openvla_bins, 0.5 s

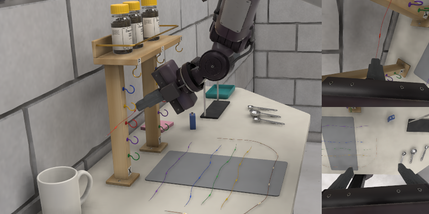R 203 -149 1212, 5 95 30, 25 -30 92, 110. L -45 -5 1086, -80 42 43, 54 82 19, 0. Camera 1338, -5 -95 -30

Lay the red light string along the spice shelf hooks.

128 128 128 128 128 128 255 133 139 130 128 128 128 0
